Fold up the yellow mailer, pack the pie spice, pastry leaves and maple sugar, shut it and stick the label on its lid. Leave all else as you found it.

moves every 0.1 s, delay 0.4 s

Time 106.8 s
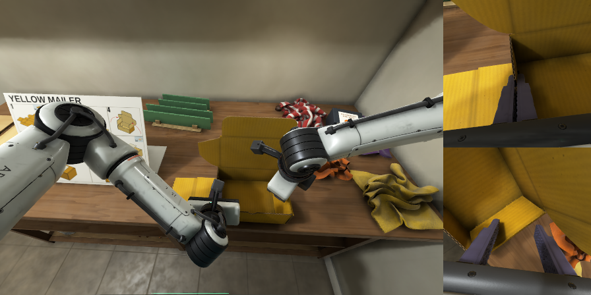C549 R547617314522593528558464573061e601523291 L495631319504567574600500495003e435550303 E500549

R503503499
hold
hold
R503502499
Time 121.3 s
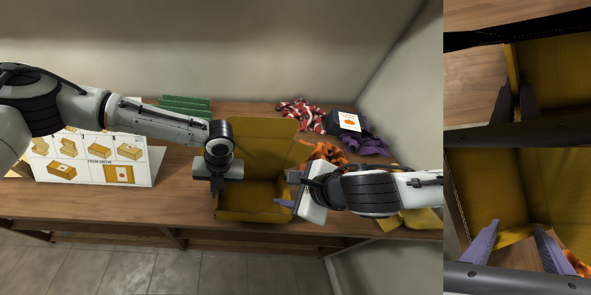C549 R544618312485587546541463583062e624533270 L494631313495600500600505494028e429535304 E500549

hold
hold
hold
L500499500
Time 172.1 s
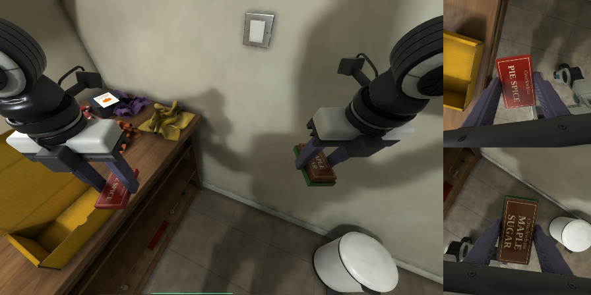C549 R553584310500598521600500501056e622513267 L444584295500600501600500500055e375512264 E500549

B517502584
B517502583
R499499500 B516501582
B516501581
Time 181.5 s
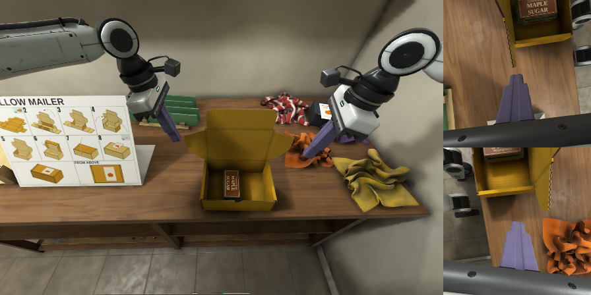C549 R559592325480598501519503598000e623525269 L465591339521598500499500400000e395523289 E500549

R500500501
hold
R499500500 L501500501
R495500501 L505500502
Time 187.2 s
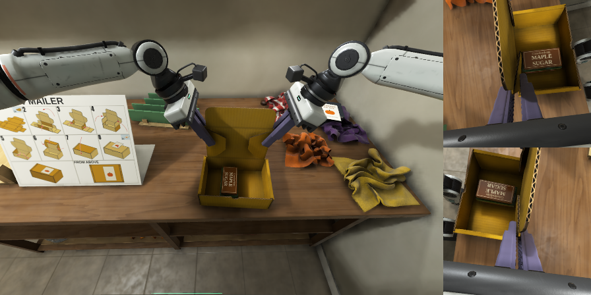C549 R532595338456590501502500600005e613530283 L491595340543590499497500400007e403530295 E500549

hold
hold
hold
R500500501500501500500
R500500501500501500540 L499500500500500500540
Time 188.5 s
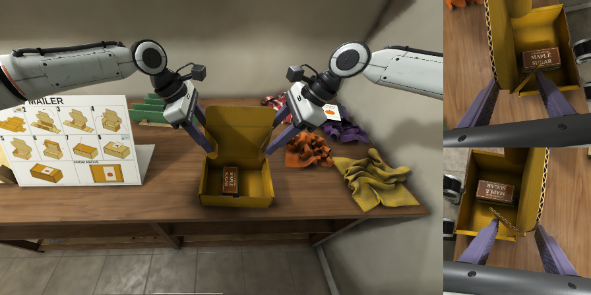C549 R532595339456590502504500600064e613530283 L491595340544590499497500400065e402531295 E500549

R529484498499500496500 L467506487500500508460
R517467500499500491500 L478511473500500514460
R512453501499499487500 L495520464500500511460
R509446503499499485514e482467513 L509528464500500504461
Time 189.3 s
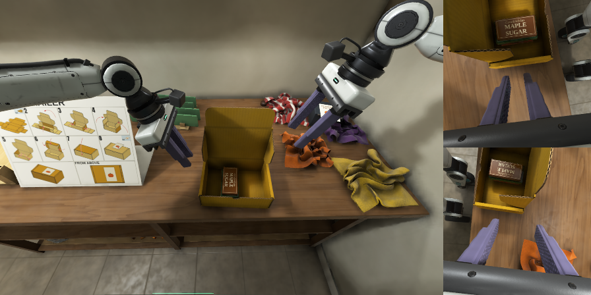C549 R550577335472596501503500600064e617521277 L476604322531595500497501400008e390530286 E500549

R449487522500500490500
R446496519500500493500
R451502516501500496500
R460503512501500497500e454498508
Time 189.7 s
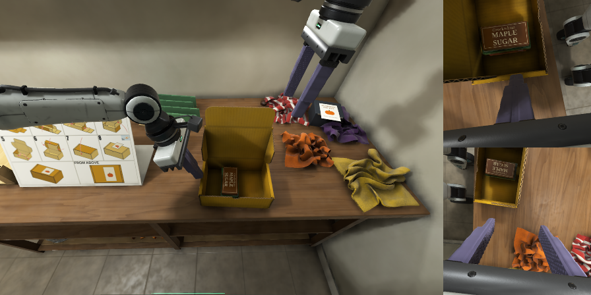C549 R538560344491600500503501600078e594507290 L482612320531595499497500400000e394533290 E500549

R477503507
R492501503
R500501501
hold
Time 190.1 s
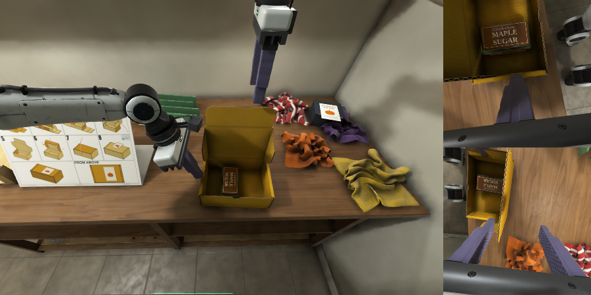C549 R517559350500600499503501600078e568506298 L482612320531595500497501400000e394533290 E500549

R500501501 L500501500
R499506503 L498506503
R498512504 L497511504
R498513503 L498515501
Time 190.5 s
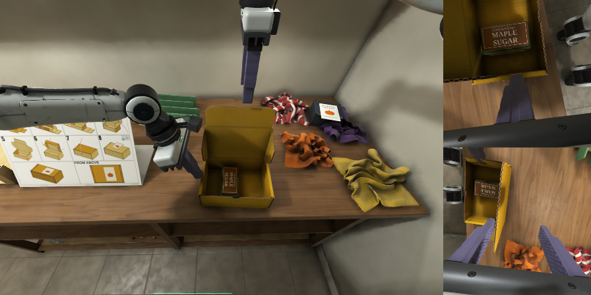C549 R515560351500600499503501600078e566506298 L482612320531595500497501400000e394533290 E500549

R500509500 L499515498500501500500e501504501
R500506491 L499509497
R500505483 L498509497
R500508480
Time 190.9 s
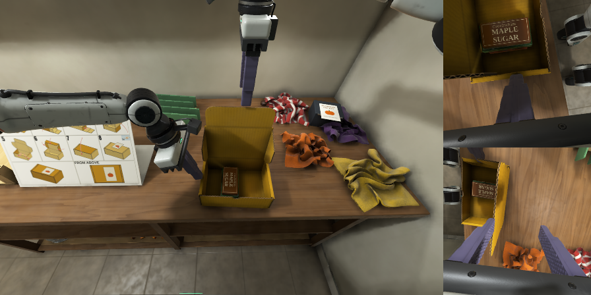C549 R514563352500600500503500600078e565507299 L481615321531595499497500400000e394534290 E500549

R500513480
R500520480
R500527481 L498509497498500502500
R500534486e514507498
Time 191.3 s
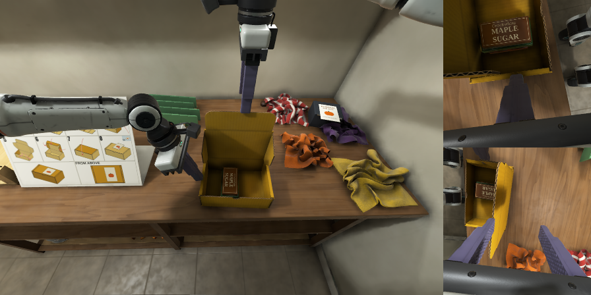C549 R514565348500600500503500600078e569508299 L481617321532595500496502400000e394535290 E500549

R500534491
R500529494
R500527498501500500474
R501524501 L499509497
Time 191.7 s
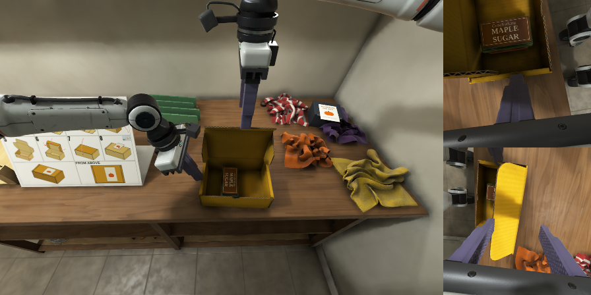C549 R514571338500600498504502600078e575509298 L481617321533595500497502400000e394535290 E500549

R501520500501500500500
R500515492503500500500
R500512482504500500500
R499512478506500500500e510494495
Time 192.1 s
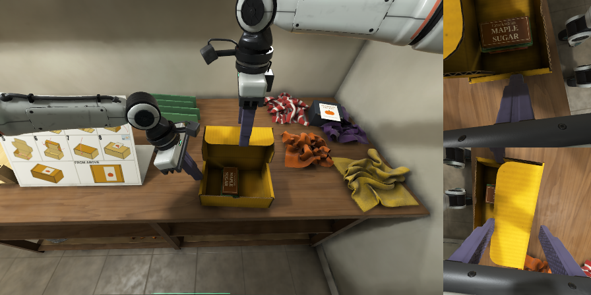C549 R514583335500600499504501600078e578512299 L481616321532595500496501400000e393535290 E500549

R499515478507500499500
R499518480507500499500
R499519483507500499500
R500513490504500500497
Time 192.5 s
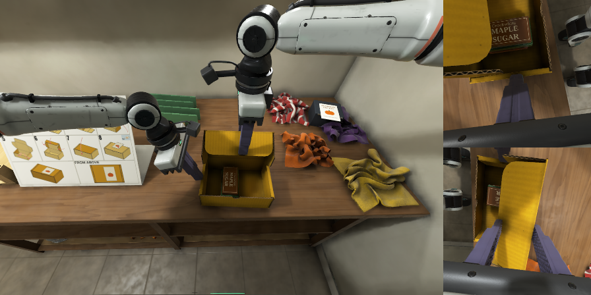C549 R514589330500600504504496600052e582514298 L481616321532595500496501400000e393535290 E500549

R500505497501500500500
hold
hold
hold
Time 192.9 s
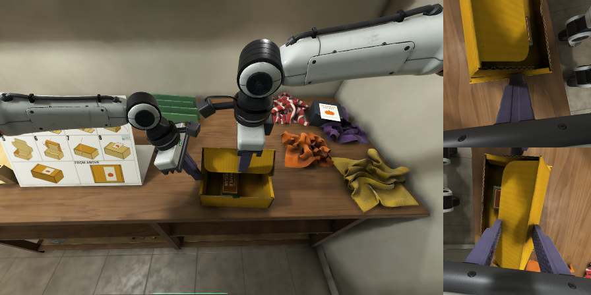C549 R513595322501599516504484599053e584512297 L481616321532595500496501400000e393535290 E500549

R500502500
hold
hold
hold
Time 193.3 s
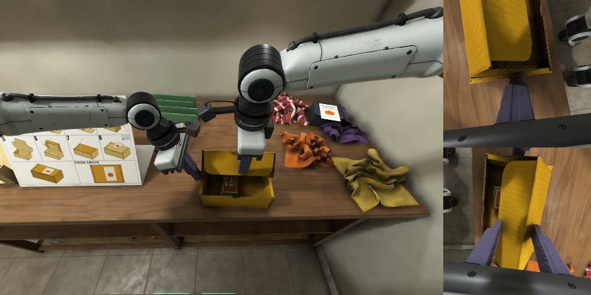C549 R513595322501599516504484599051e585512297 L481616321532595500496501400000e393535290 E500549

R500500501500500500500 L500501501500500500500
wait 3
R500501500
L500502499
R500503500499500500500 L500507497499500502500
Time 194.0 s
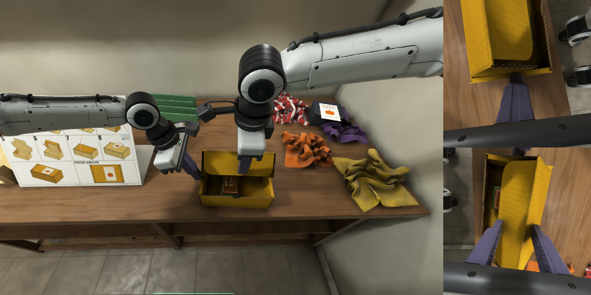C549 R513595321501599516504484599051e585512296 L481616321533594500496501400000e393535289 E500549

L499509495
L499510495498501502500
R500503501
hold
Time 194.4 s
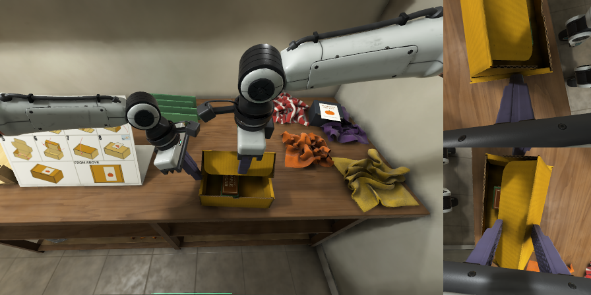C549 R513595321501599516504484599051e585512296 L481616321532595500497501400000e393535289 E500549

hold
R500510495502500500500
R499517490505500500500
R499520489507500500500
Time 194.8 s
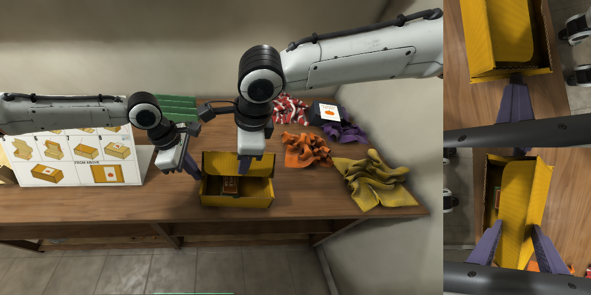C549 R513596321501599516504484599051e585513297 L481616321532595500496501400000e394535290 E500549

R500520491506500500500
R500519492504500500500
R500517494503500500500
R500517494
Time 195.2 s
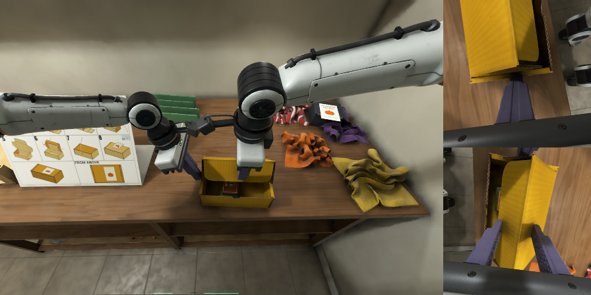C549 R513600318501598521504479598051e584513297 L481616321532595500496501400000e394535290 E500549

R500515493499500500506
R500513486496500500500e496504502
R499512478493500500500
R499512477491500500500
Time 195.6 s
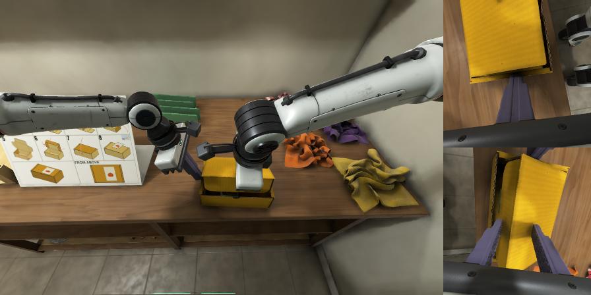C549 R513607315501596528504472596052e583515298 L481616321532595500496501400000e394535290 E500549

R499513481490500500500
R499514487491500500500
R499513491492500501500
hold
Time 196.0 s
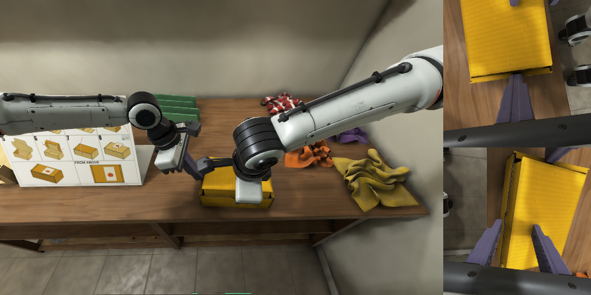C549 R513613307501598521504479598058e581518299 L481616321532595500496501400000e394535290 E500549

R501503499
hold
hold
R502484502 L499503496
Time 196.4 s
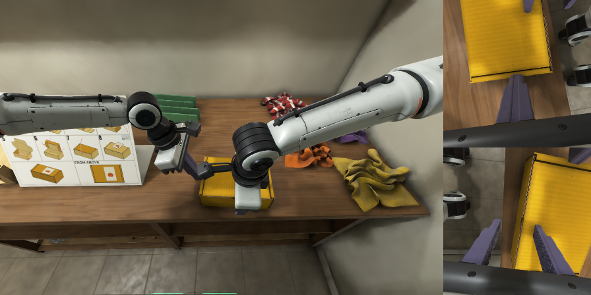C549 R512617302500599511504489599058e582522300 L481616321532595500496501400000e394535290 E500549

R507468505500500500472 L499496496
R522469518506500501500e529479484 L500488497
R538481530511499502500 L501480501500500501518
R547490537514499503500 L502479503501500503500
R548496539515499503500 L504480505502500505500
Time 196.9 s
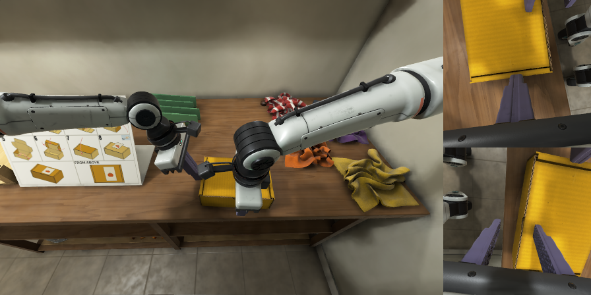C549 R513615302500599510504490599058e583521299 L481616321532595499496501400000e394535290 E500549

R548498538516499503500 L505481507502500507500
R548498538516499503500e544511461 L505483509502500507500e518482509
R548497538515499503500 L504485508501500506500
R548497538515499503500 L503487506501500505500
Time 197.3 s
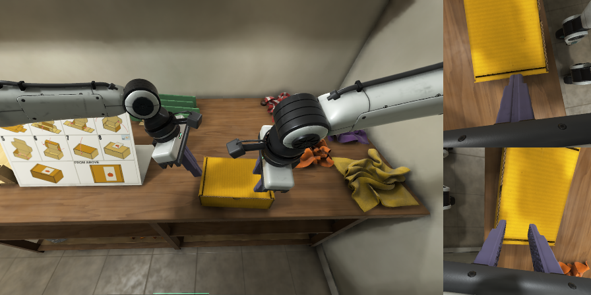C549 R527605314496597524504476597030e600516290 L481609321529596499496500400006e395531290 E500549

R548498538515499503500 L502493503
R548498537516499503500 L501498501
R548498537516499503500
R548501537516499503500
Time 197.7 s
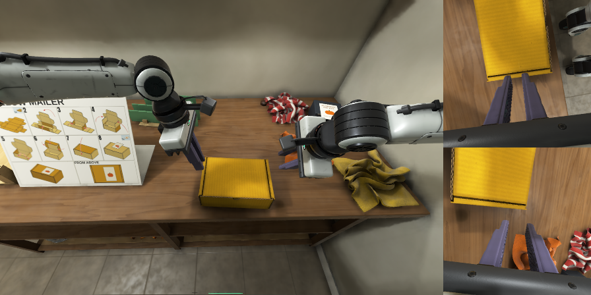C549 R548604331491589545504455589030e620522273 L483601324520598502496502400018e401525294 E500549

R548504537514500503500
R548507536513500503500
R547508536514499503500
R546508535514499503500
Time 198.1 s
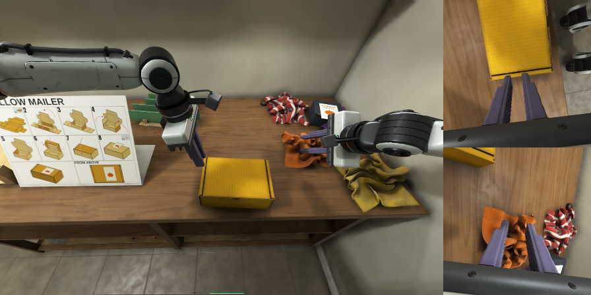C549 R569603347485575564505436576030e632530255 L484599325518598502496503400018e403523294 E500549

R539506530512500503500
R530505524510500503500
R527505521509499502500
R528505522509499502500
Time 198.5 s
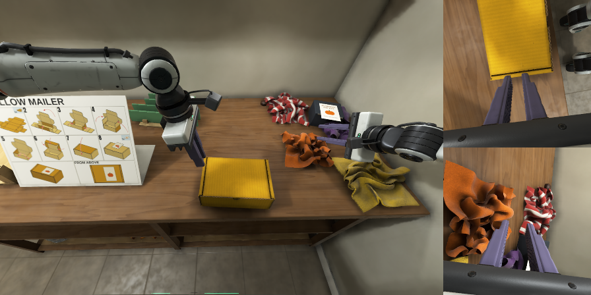C549 R590606363482560578507421561030e634535249 L484599325518598502496503400018e403523294 E500549

R530505524510500503500
R525505518507501502500
R512502508503501501500
hold
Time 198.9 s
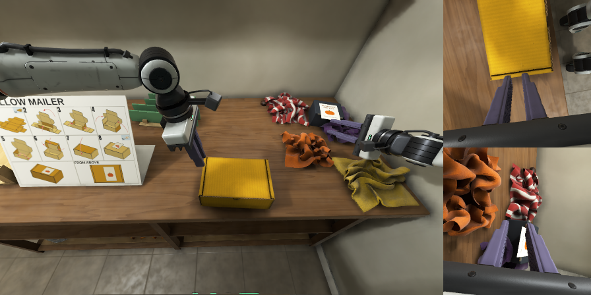C549 R607609375478544587509412547030e632547251 L484599325518598502496503400018e403523294 E500549

hold
hold
hold
hold
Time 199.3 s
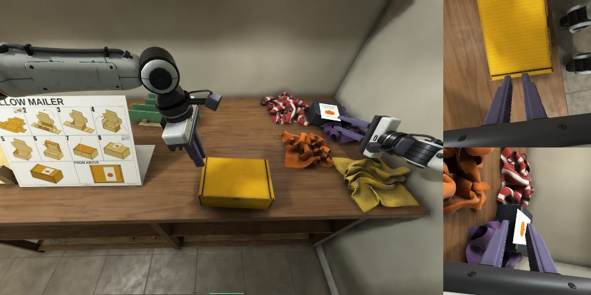C549 R615610381477537590511409540030e631553252 L484599325518598502496503400018e403523294 E500549

hold
R499501501
hold
R500500500
hold
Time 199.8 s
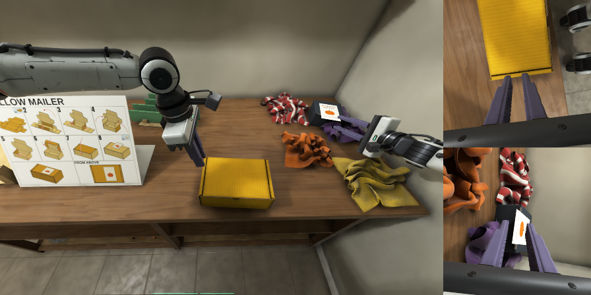C549 R614610381477537590511409540030e631553253 L484599325518598502496503400018e403523294 E500549

R501502503501500500500
R503509514502500500500
R504514525503499499500
R503512529
R502507525
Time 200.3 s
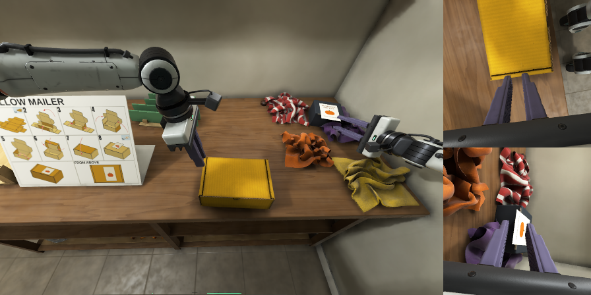C549 R614610381477537590511409540030e631554253 L484599325518598502496503400018e403523294 E500549

R501502515
hold
hold
R500500500501501500470
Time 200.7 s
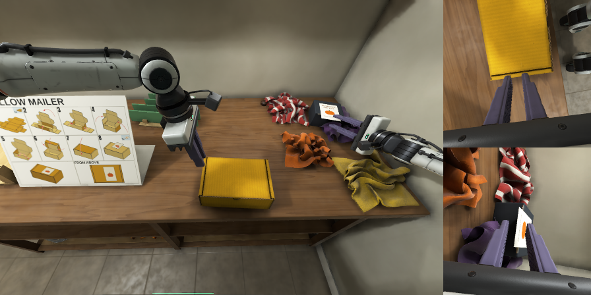C549 R615615390476534591510408537030e625559261 L484599325518598502496503400018e403523294 E500549

R500500500
R500500499500500500500
hold
R500501500
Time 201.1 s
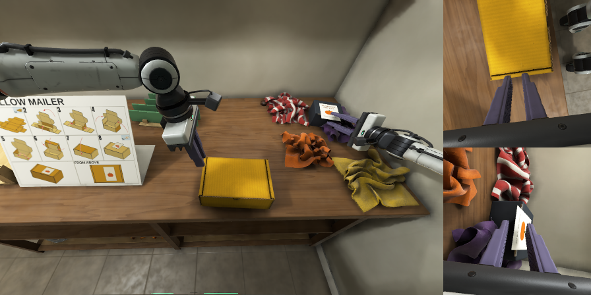C549 R616615394477534591510407537030e622561265 L484599325518598502496503400018e403523294 E500549

R500509499
hold
hold
R500503500
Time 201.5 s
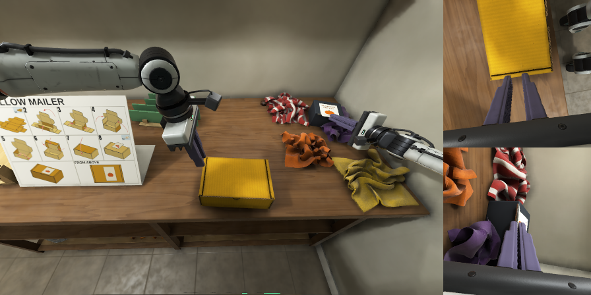C549 R616613395477532592510407535000e623561265 L484599325518598502496503400018e404523295 E500549

R500497500
R500490501
R501484502
R501480502
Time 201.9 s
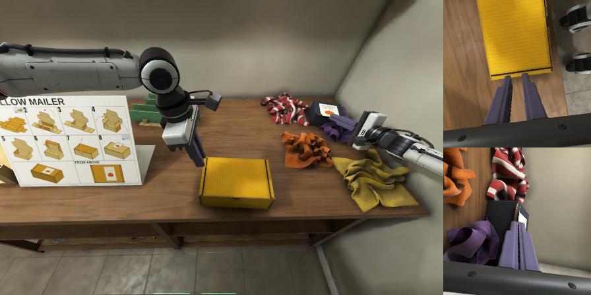C549 R616613395477531592510406534000e623561265 L484599325518598502496503400018e404523295 E500549

R500478502
R501475502
R498475500
R486484489500499500500
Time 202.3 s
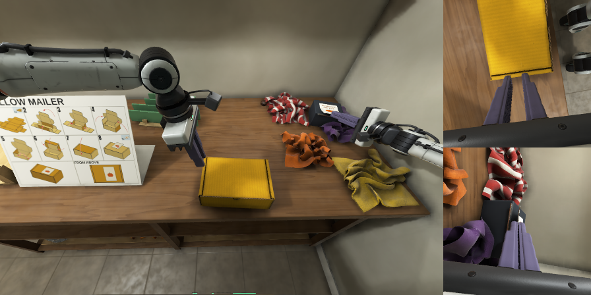C549 R616609395477533592510407536000e624557265 L484599325518598502496503400018e403523294 E500549

R472496477501498500500
R464501470502497500500
R460501468502497500500
R459501467502497500500
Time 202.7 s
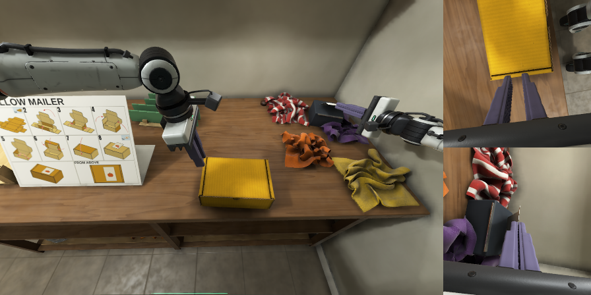C549 R616599395477533592510407536000e626550264 L484599325518598502496503400018e403523294 E500549

R459501467502497500500
R458500466503497500500
R455500463503496499500
R453500461503496500500
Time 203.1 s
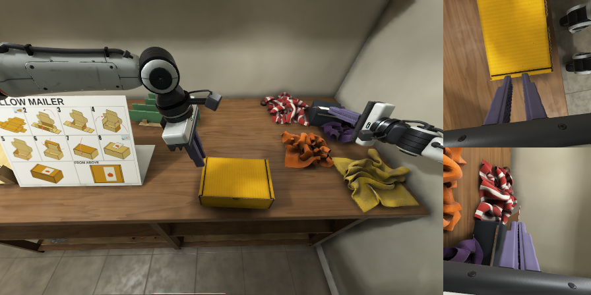C549 R601598384474532591509407535000e631552252 L484599325518598502496503400018e403523294 E500549

R451500461503497500500e498514481
R451502461502497500500e497513484
R451500461502496500500
R451501460503496500500
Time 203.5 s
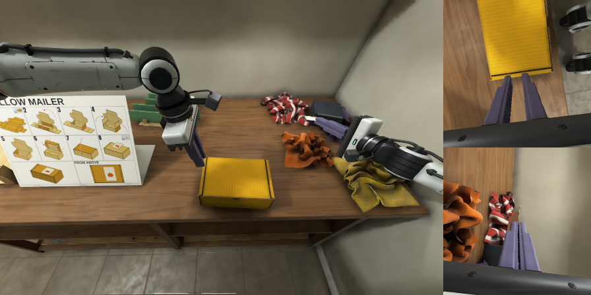C549 R580598366470528591506405531000e632562237 L484599325518598502496503400018e403523294 E500549

R451501460503496500500
R451501460502497500500
R451501460502497500500
R451501460503496500500
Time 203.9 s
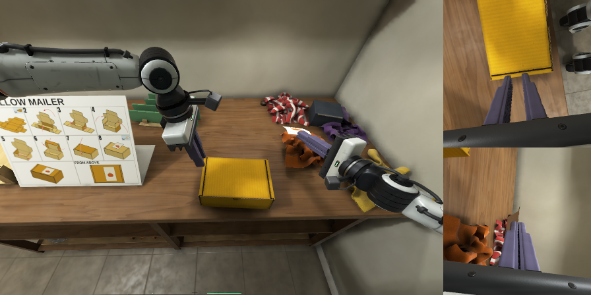C549 R561599350466526591504404529000e631566232 L484599325518598502496503400018e403523294 E500549

R451501460503496500500
R452501462502496500500
R458501466502497500500e475526488
R468501474e480519490
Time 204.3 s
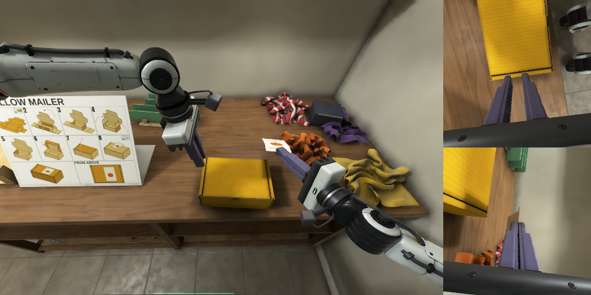C549 R540599332462522590503403525000e625578227 L484600325518598502496503400018e403523294 E500549

R483501486500498500500e489510494
Re498502498
R500500500500499500500
hold
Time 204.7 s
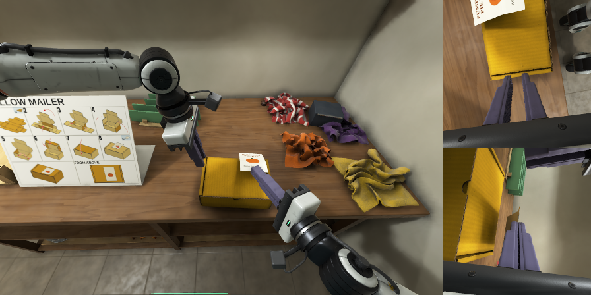C549 R520599316458519589502402521000e614591220 L484600325518598502496503400018e403523294 E500549

hold
hold
R500510501 L515502502500500502500
R500520502 L532503504500500504500
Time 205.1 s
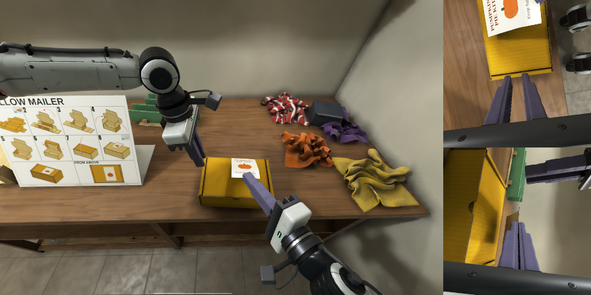C549 R515599312457519588501402521000e610594218 L484599325518598502496503400018e403523294 E500549

R500523499 L545504505500500505500
R500522496 L549505506501500506500e560498516
R500520495 L550508506501500506500e562499511
R500516496 L547512506501500505500e559503506
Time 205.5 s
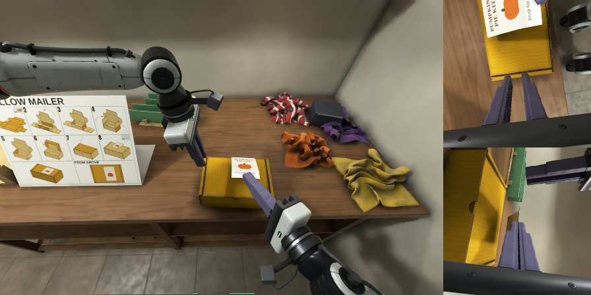C549 R515601312457519588501402521000e611594218 L486600325517599502496503400018e406523296 E500549

R500509498 L531522504501500503500e539512503
L514531502e519517502
L503530501
L500523501
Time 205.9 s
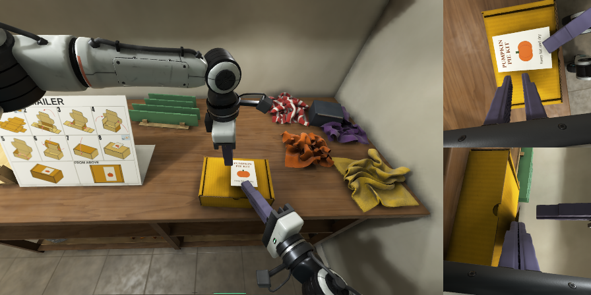C549 R515610311457519588501402521000e608595212 L507602328508600502495503400018e431523303 E500549

R500497501 L500512501
R499493502501500500514
R499494501
R500495501
